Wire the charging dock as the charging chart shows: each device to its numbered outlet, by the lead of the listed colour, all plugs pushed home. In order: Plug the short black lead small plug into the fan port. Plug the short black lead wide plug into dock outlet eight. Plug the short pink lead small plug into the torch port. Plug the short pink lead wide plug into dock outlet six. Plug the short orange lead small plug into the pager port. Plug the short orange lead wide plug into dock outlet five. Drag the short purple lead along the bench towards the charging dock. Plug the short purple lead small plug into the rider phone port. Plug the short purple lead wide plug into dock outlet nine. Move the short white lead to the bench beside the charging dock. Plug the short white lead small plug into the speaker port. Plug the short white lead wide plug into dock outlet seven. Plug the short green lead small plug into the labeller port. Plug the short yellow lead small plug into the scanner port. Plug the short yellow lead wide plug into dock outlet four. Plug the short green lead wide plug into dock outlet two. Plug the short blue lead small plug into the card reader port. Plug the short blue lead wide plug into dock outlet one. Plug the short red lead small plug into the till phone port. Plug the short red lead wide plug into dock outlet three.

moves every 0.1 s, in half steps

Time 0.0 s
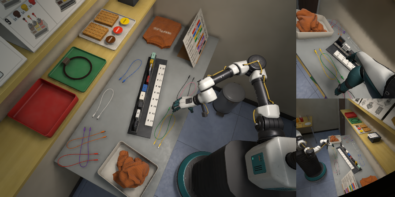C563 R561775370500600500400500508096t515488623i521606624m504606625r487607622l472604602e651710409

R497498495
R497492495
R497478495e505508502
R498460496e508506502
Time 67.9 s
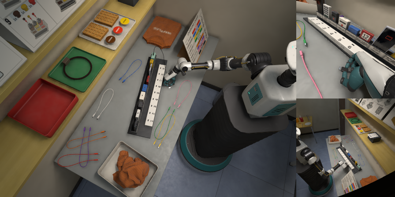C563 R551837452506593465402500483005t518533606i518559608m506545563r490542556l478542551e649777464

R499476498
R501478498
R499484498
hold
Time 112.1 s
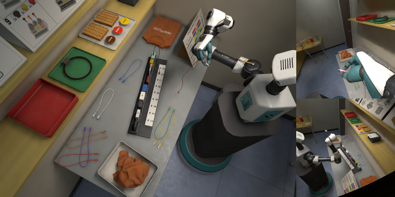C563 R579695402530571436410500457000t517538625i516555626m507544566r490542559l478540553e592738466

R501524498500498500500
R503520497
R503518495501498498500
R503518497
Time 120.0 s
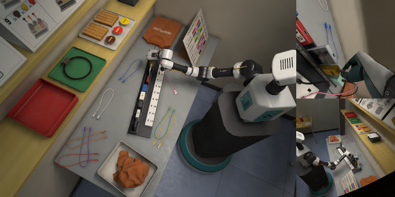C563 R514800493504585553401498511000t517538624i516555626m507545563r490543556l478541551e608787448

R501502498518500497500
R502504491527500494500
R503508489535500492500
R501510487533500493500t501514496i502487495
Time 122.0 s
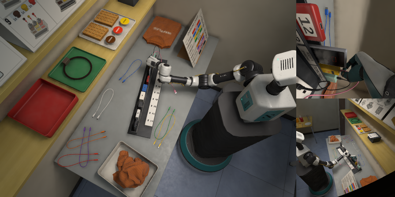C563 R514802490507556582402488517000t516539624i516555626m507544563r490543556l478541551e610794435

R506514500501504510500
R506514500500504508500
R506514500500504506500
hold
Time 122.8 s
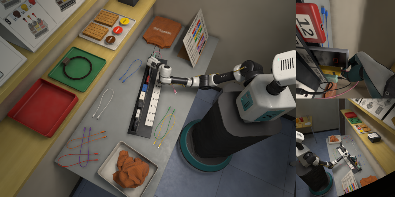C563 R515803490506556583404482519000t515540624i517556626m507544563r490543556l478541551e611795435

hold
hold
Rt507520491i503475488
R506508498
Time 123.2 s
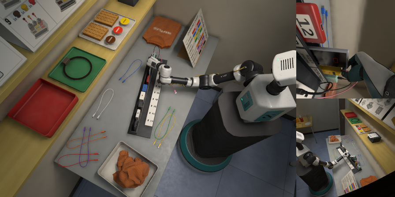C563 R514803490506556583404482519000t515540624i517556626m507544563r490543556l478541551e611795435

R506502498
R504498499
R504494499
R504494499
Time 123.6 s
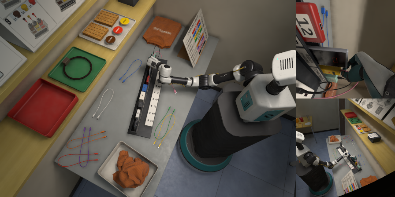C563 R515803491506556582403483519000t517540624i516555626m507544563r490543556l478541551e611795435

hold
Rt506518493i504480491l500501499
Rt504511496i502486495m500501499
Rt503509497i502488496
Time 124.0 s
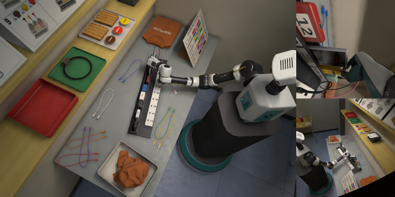C563 R515803491507556582403483519000t517539624i516556626m507545563r490543556l478542551e611795435

hold
hold
Rt501505499i501494498
Rt500501500i500500499
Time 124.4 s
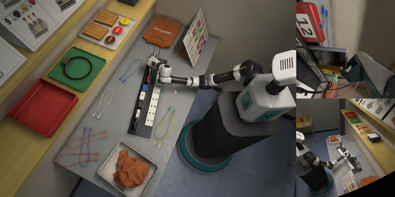C563 R515803491507556582403483519000t517538625i516556626m507545562r490543556l478542550e611795435

Rt500498500i500502500
Rt501496500i500504500
Rt500489500i499509500m500499503r500499502l500499501
Rt499489500i499511499r500497504l501497503
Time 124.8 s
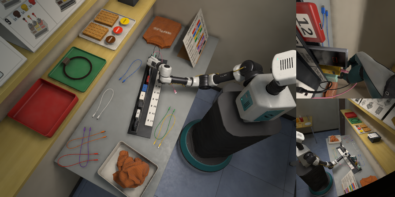C563 R515803491507557582403483519007t517532625i516563626m507545564r490542557l478542551e611795435

Rt498493499i499507499m499498507r500499505l500498503
Rt499497500m499499504r500499503l501498506
Ri500499500m499499507r500500502
Rt499500500m500500505r500500502l501500503
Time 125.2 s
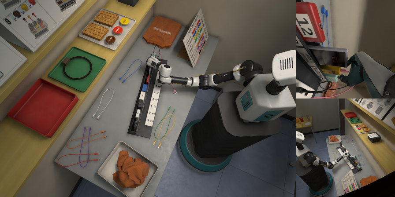C563 R515803490507557582403483519014t516527625i515568625m506543570r490541561l479539557e611795435

R503494497m500500505r500500502l500500502
R503490497r500500502l500500502
R501490498r500500502
R502492499r500500502
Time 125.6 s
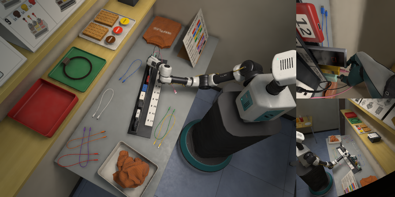C563 R515802490507557582403483519013t515527624i515567625m506543574r490541564l478539559e611795435

R502494499r500500502
hold
Rr500499501
R503492495r500499501
R500470479
R498446463501502502500
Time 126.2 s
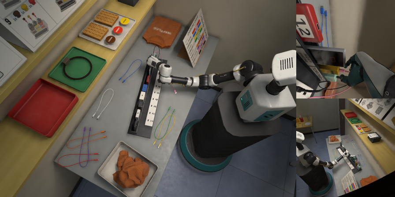C563 R515800489507556582403483519013t515527624i515567625m506543574r490540566l478539559e611794435

R497420455
R498406457
R499404467502500501500
R500416479503500503500
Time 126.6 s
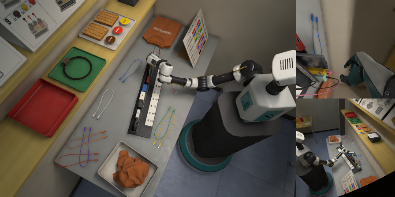C563 R514784482506556583404482520013t515527624i515567625m506543574r490540566l478539559e605791429

R504448491
R503476497
hold
R501496498
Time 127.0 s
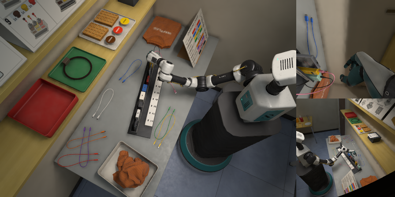C563 R514778481506555583404481520013t515527624i515567625m506543574r490540566l478539559e604790429

hold
hold
hold
Rt500495501i499505501
Rt500484502i499518502
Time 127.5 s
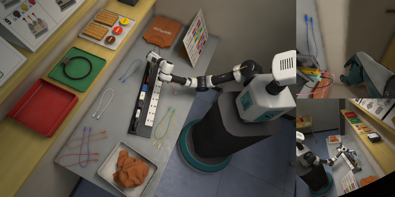C563 R514778481506555583404481520017t515525625i515570626m506543574r490540566l478539559e604790428

Rt500471501i500531500
Rt500467498i500529498
Rt500475497i501521497
hold
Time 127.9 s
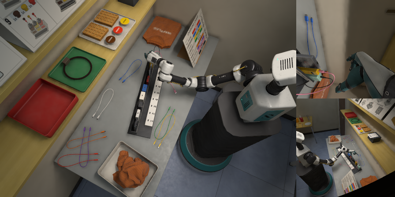C563 R514778481506555583404481520068t515490624i515603624m506543574r490540566l478539559e604790428

hold
hold
Ri500501500
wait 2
R519498486483500505500t500510501i500495501
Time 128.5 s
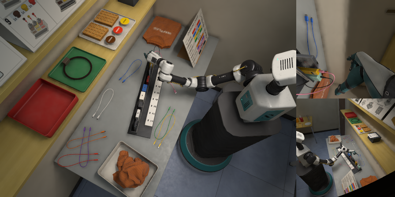C563 R514778480506556583404481520071t515488623i515605624m506543574r490540566l478539559e604790428

R538500474465498510500t501516500i500488501
R559498460449492512500i500488501
R573498450445484510500t500511494i500491500
R586494438444472501500t500511487i500490490
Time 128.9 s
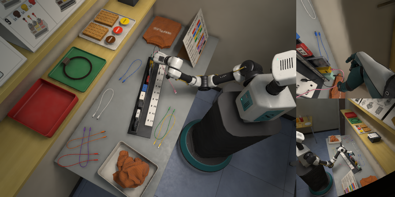C563 R525779472495580559404480519046t515506621i515591626m506543574r490540566l478539559e609794432

R594496429450462493500t500511484i500489485
R594498427464450483500t501511488i501489483
R590504428474444476500t501512494i501491490
R579518436483442471500i501490496
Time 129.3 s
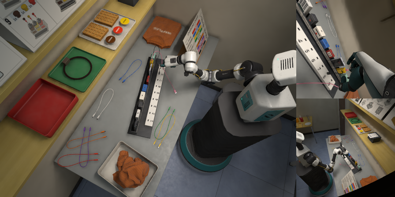C563 R543780457489592537401493489024t516521607i516575608m506543574r490540566l478539559e621796447

R567536443487442468500t501505499i501491499
R553564453484444465500t500500499i501495500
R541584463477450463500t500499500i500497500
R533604472465462464500i500499500
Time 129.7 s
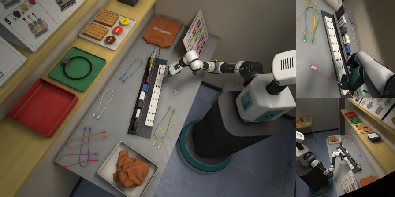C563 R554794448500597524412512454018t517523606i517568608m506543574r490540566l478539559e634791466

R527610478451474468500t500499500
R524608483442492473500t500503499i501496499m500500499r500500499
R521598488440506478500t500503500i500500499m500500501r500501500
R516582491443518483500t500504499i500497499m500501500r500500499
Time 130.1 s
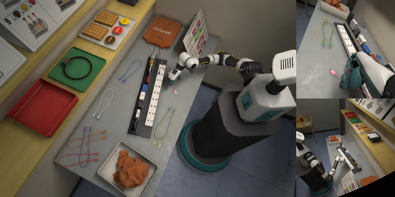C563 R559815443518598487416508446015t517525606i517567607m506543574r490540566l478539559e646781480

R513566494451522487500t500501500i499502500r500500501
R510550497460522491500i500501501
R508538498469520494500m500500501
R504520499
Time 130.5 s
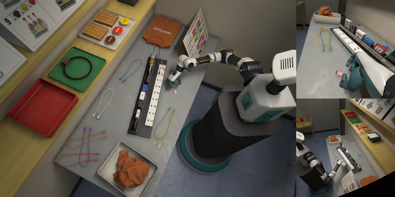C563 R561825442520590460410501457015t517526606i517568608m506544574r490540566l478539559e652778483

R502506499494506500500
R499498498
hold
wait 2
R499498498
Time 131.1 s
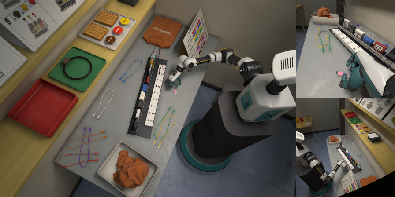C563 R561825442519589459409500458015t517526606i517568608m506544575r490540566l478539559e653778483

R499500496
hold
hold
hold
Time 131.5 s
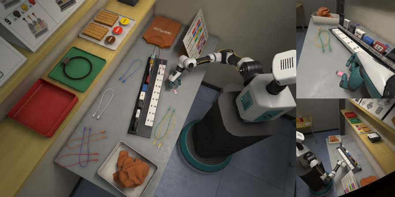C563 R561826442519589459409500458015t517526606i517568608m506544575r490540566l478539559e653778483

R500516492
R501536487500504500500
R501550483
R502548487502504499500
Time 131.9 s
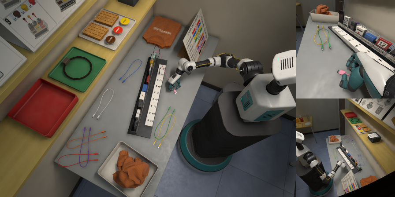C563 R561833440518589458409500459015t517526606i517568608m506544575r490540566l478539559e654784478

R501540489
R502530493500502500500
R501516496
hold
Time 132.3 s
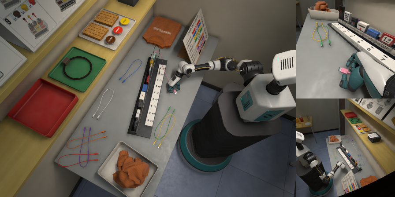C563 R561839439518589458408500461015t517526606i517568608m506544575r490540566l478539559e654789473

hold
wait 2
R502498499
R502498501
R502500501
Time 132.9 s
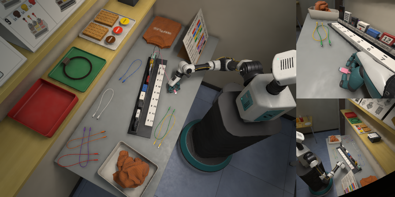C563 R562839439518589458408500461015t517526606i517568608m506544575r490540566l478539559e654789473

hold
R500502500
hold
Rt500499501
R501500498i499501500
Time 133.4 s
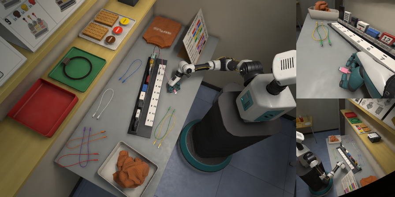C563 R562839439518589458408500461015t517526606i517568607m506544575r490540566l478539559e654789473

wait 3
Rt500504501i500496501
hold
Rt500504500i501495500
R499500498t500503500i501495500
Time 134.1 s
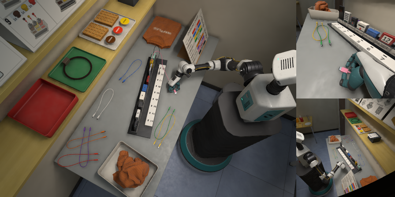C563 R562839439518589458408500461010t518529607i518565608m506544575r490540566l478539559e654789473

Ri501495500
Rt499498500i500495500
Rt499496500i500495500
R501500498t499500499i500499499
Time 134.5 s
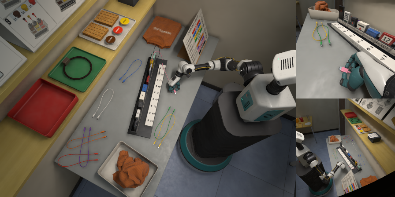C563 R561839439518589458408500461008t518529606i518559608m506544575r490540566l478539559e654789473

Rt500504499i501498498m500500498r500500498l501500499
Rt500506499i500497498m500500497r500500497l501500497
Rt500505499
Rt500504499i501496499m500500497r500500497
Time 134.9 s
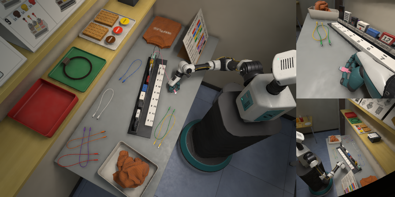C563 R562839439518589458408500461005t518532606i518559607m506544572r490540564l479539557e654789473

Ri501495498m500500497r500500497l501500498
Rm500500497l501501498
Rm500500497r500500497l500501498
Rm500500497r500500497l500500498
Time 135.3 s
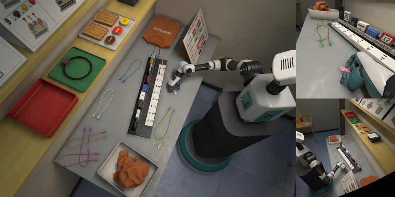C563 R562839439518589458408500461004t518532606i518559608m506544568r490540561l479540554e654789473

hold
Rm500500497r500501497l500501498
hold
hold
R499492498m500501498r499501499l500501499
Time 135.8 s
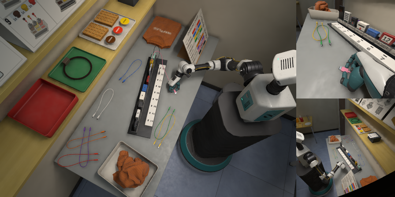C563 R562839439518589458408500461004t518533606i518559608m506544565r491541557l479541552e654789473

R499484498
R499478498i501495498r499501499
R501478498t499501499i500497499m500500501r500501500l500500501
R501476498m500499503r500501502l500499502
